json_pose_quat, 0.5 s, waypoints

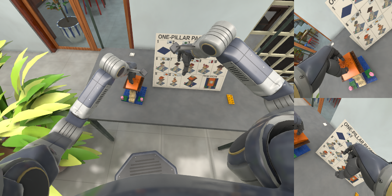R 494 -213 232, 1 0 -100, 100 1 1, 47, tips 15 4 124, 15 89 125, 6 43 74, -10 40 66, -21 39 60. L 530 15 128, 2 -2 -100, -94 34 -3, 15, tips 15 -26 125, 14 -68 126, 6 -43 74, -10 -40 66, -22 -39 59. Base. Camera 99 -9 643, 51 -6 -86, -12 -99 0
{"right": {"position": [0.494, -0.213, 0.232], "rotation": [0.002, 0.704, 0.710, 0.004], "gripper": 0.047, "thumb": [0.015, 0.004, 0.124], "index": [0.015, 0.089, 0.125], "middle": [0.006, 0.043, 0.074], "ring": [-0.010, 0.040, 0.066], "little": [-0.021, 0.039, 0.060]}, "left": {"position": [0.530, 0.015, 0.128], "rotation": [0.005, -0.573, 0.820, -0.013], "gripper": 0.015, "thumb": [0.015, -0.026, 0.125], "index": [0.014, -0.068, 0.126], "middle": [0.006, -0.043, 0.074], "ring": [-0.010, -0.040, 0.066], "little": [-0.022, -0.039, 0.059]}, "base": [0.000, 0.000, 0.000]}

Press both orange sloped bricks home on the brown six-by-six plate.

{"right": {"position": [0.493, -0.213, 0.232], "middle": [0.006, 0.044, 0.073], "ring": [-0.010, 0.041, 0.066], "little": [-0.021, 0.039, 0.059]}, "left": {"position": [0.529, 0.014, 0.141], "rotation": [0.009, -0.573, 0.819, -0.014], "gripper": 0.007, "thumb": [0.015, -0.030, 0.124], "index": [0.015, -0.063, 0.125], "little": [-0.021, -0.039, 0.059]}}
